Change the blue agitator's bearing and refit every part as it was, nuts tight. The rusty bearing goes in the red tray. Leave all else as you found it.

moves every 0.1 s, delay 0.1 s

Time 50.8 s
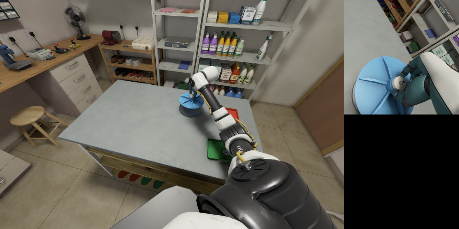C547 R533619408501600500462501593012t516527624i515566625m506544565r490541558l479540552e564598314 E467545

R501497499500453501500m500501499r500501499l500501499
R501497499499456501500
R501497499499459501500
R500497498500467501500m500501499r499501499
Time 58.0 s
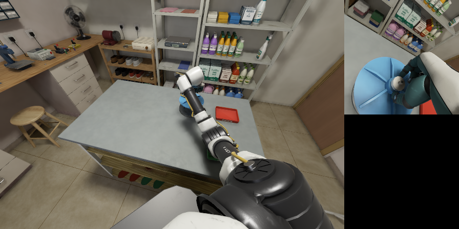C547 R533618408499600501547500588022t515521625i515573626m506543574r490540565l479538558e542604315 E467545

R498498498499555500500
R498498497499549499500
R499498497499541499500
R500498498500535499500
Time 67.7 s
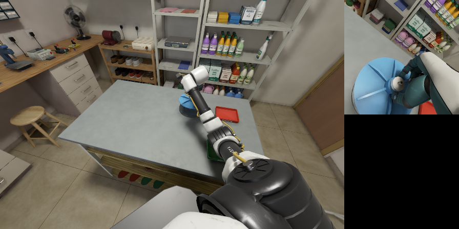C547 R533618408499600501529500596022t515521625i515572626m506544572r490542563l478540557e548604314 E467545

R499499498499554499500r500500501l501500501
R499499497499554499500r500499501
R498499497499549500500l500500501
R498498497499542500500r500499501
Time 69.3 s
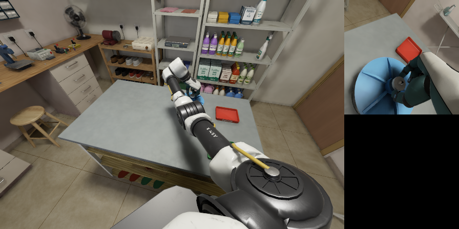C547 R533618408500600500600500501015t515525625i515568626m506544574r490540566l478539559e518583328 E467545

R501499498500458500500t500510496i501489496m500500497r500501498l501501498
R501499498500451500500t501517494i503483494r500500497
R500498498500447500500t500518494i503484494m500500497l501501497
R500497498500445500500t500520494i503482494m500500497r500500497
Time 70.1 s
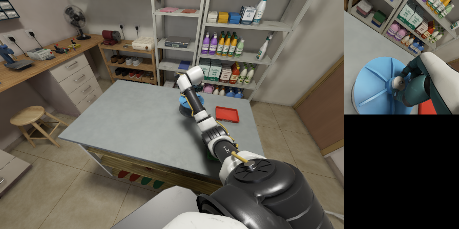C547 R533618408501600499526500597013t517527624i515566625m507544569r490540561l479540555e548604314 E467545

R499496498500447501500m500500497r500501497l500501498
R499496498500448501500
R500496499500450501500m500500497r500501498l500501498
R500496499500452501500
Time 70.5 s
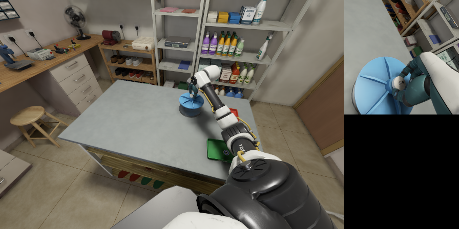C547 R533618408501600500454501589012t516528624i515566626m507544565r490541558l478541553e565597314 E467545

R500496499500454501500
R500496499500457501500m500501499r500501499l500501499
R500496498500461501500
R499495498500474501500
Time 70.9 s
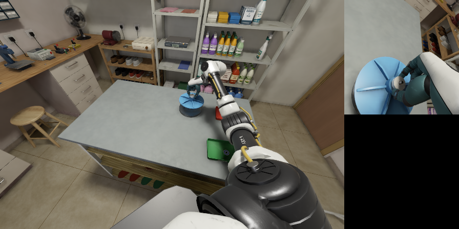C547 R533618408501600500410501544013t516527624i515566626m507544563r490541557l478541551e561588322 E467545

R499496498499488500500t499518495r499501499
hold
R500496497500500500500
hold
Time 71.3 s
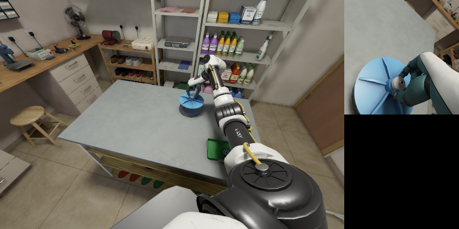C547 R533618408500600500402500522013t516527624i515566626m507545563r490542556l478542551e554582327 E467545

hold
hold
R500496498500504500500t500510497i502489497
R500496499500510500500t500501500i500499500
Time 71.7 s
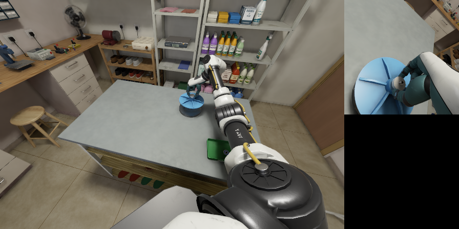C547 R533618408500600500402500522013t515527624i515566626m507545563r490543556l478542551e555582327 E467545

R501496499500521500500t500498500i500502500
R501497498501531500500t500497500i500504500
R501498498501539500500t500495500i500506500m500499502r500499502l500499501
R500499498500544500500m500499506r500499504l500499502
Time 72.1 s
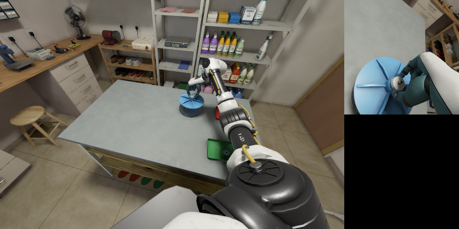C547 R533617408500600500412500547017t515525625i515569626m507545563r490543556l478542551e562588322 E467545

R499499498500548500500t500498500r501497505l501498505
R498499498500550500500i500500499m500500506r500499506l501499503
R498499498500552500500m500500506l501498505
R499499499500553500500r500501503
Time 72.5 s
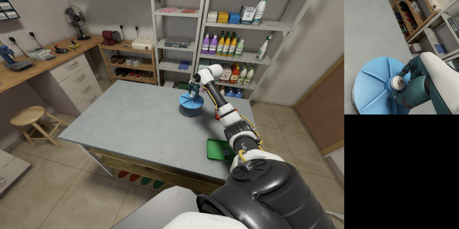C547 R533617408501600500457500590022t515521625i515573626m507544569r490540561l478540555e565597314 E467545

R499499499500554500500r500500502
R500500498500554500500r500500502l500500502
R499500498500555500500m500500501r500500502
R499499498499554499500
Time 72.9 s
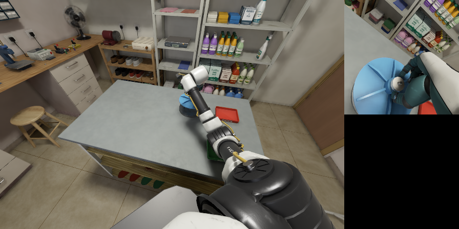C547 R533618408499600501530500595022t515521625i515573625m507544574r490540565l479539558e547604315 E467545

R498499498499554499500
R498499497499554499500
R499499497499549500500
R499498497499541500500
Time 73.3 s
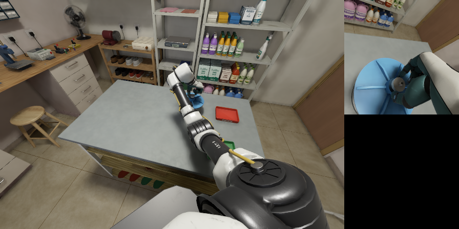C547 R533618408500600501587500549022t515521625i515573625m507544574r490541566l478539559e527598321 E467545

R500498498500535499500
R499498498500528499500
R499498497500516500500
R500498497500506500500
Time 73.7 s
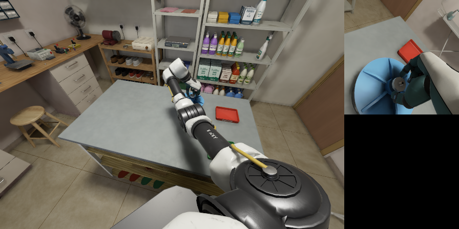C547 R533618408500600500600500500022t515521625i515573625m507544574r490541566l478539559e518582328 E467545

R500498498
hold
hold
R500498498500496500500t500504500i500498501
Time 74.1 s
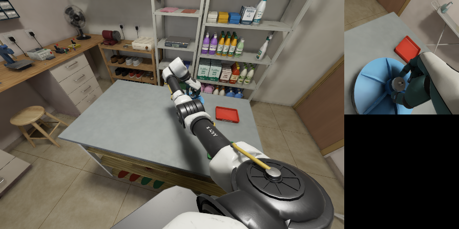C547 R533618408500600500600500495022t515521625i515573625m507544574r490541566l478539559e517580329 E467545

R500498498500490501500t500513500i500490501
R500498498500479500500i500489500
R500498498500469500500t500503499i500494499
R501498498500459500500t500506497i501494497m500500499r500500499l501500499
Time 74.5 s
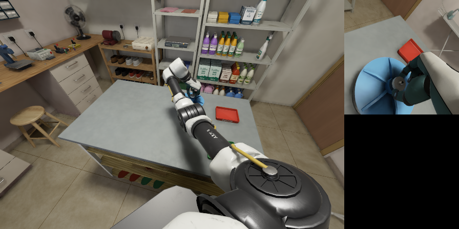C547 R533618408500600500600500509014t516526626i515568626m507544574r490541566l478539559e519586327 E467545

R501498498500452500500t500513496i502488496m500500497r500500497l501500497
R500498498500448500500t500518494i502485495
R500497499500446500500t500517495i502486496m500500497r500500497l501500497
R500496499500447500500t500518495i502485496m500500497r500500497l501500498
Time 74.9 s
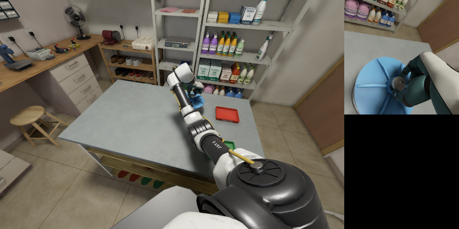C547 R533618408500600500575500566013t516527624i515567625m507544572r490540564l479539557e532601318 E467545

R501496499501446500500m500500497l501500498
R500496499501446501500m500500497r500500497l500500498
R500496499500445501500i502484495m500500497l500500498
R500496499500446501500
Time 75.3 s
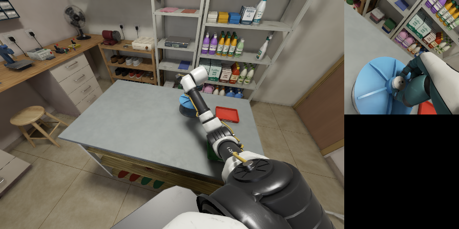C547 R533618408501600500510500599013t516527624i515567625m507544568r490540561l479539555e553603314 E467545

R500496499500448501500t500516495m500500497r500501497l500501498
R500496499500450501500
R500496499500453501500m500500497
R500495499500455501500
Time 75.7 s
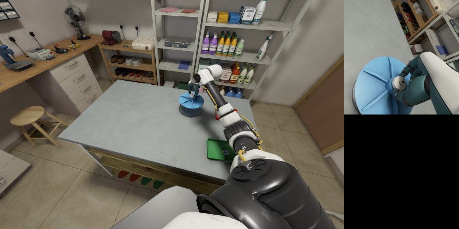C547 R533618408501600500441501581013t515528624i515567625m507544565r490541557l479540552e566595315 E467545

R500495499499457501500m500501498r499501499l500501499
R500496499500460501500
R499495498500472501500
R499495498r500502499l500501500
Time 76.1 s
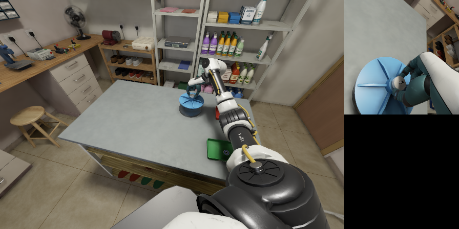C547 R533618408500600500406500534013t516528624i515567625m507545562r490542556l478541551e558585324 E467545

R499495498500497500500
hold
hold
R500496499500504500500t500510498i501490498
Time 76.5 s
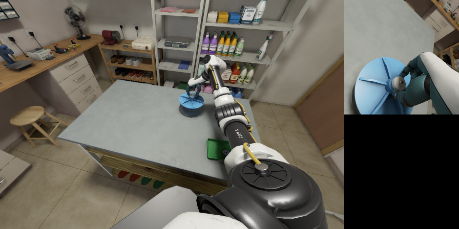C547 R533618408500600500402500522013t515527624i515567625m507545562r490543556l478542551e555582327 E467545

R500496499500510500500t500502500i500498500
R501496499500521500500t500498500i500502500
R501497499500531500500t500497500i500504500
R501498498500540500500i500504500
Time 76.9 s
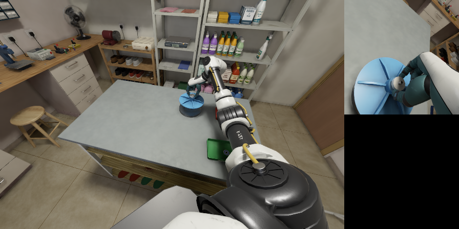C547 R533617408500600500406500535016t515525625i515567625m507545562r490543556l478542551e558585324 E467545

R500499497500545500500t500498500
R499499497500547500500t500498500m500499505r500498503l501498503
R498499498500550500500t500498500i500501500m500499506r500499503l500499503
R498499499500552500500m499501507r500498506l501498505
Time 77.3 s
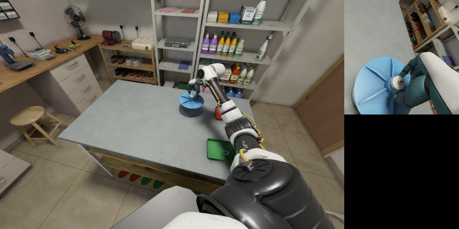C547 R533617408500600500442500582020t515523624i515571625m507545563r490543556l478541551e566594316 E467545

R499499499500554500500m499500506r500499503l500499503
R500499498500554500500m500500505r500497504
R500500498500554499500m500499504r500498503l500500502
R499500498499555499500m500500502r500499503
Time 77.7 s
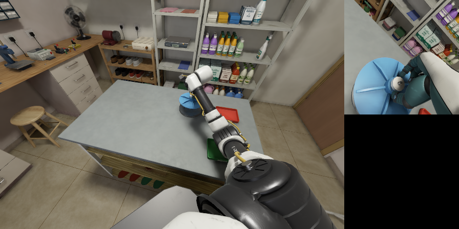C547 R533617408499600500511500599021t515522624i515572625m506544572r490540562l478539556e553603314 E467545

R498499498499554499500
R499499498499554499500m500500501r500501501l500500502
R499499497499554499500r500501501
R499499497499549499500r500501501l501500501
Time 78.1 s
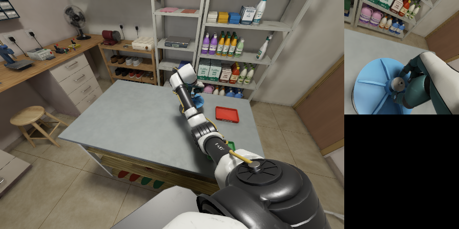C547 R534618408499600501577500564021t515522624i515572625m506544574r490540565l478540558e531600319 E467545

R499498497500541499500r500500501l501500501
R499498498500534500500
R499498498500528500500
R500498498500516500500
